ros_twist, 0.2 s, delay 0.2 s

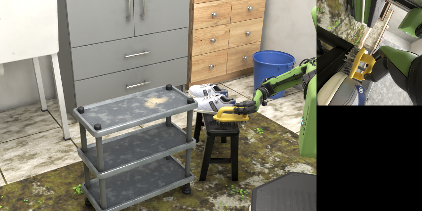R 348 -512 364, 93 30 -20, -31 95 -2, 22, tips 14 25 125, 21 63 126, 4 62 125, -12 56 121. Camera 312 1172 1217, 21 -87 -45, -97 -23 0

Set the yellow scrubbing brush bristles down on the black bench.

twist: {linear: {x: 0.000, y: 0.000, z: 0.000}, angular: {x: 0.00, y: 0.00, z: 0.00}}
gripper: {position: 0.047}
thumb: {thumb_x: 0.005, thumb_y: -0.016, thumb_z: 0.000}
index: {index_x: 0.000, index_y: 0.027, index_z: -0.005}
middle: {middle_x: 0.000, middle_y: 0.033, middle_z: 0.000}
ring: {ring_x: 0.000, ring_y: 0.027, ring_z: 0.000}
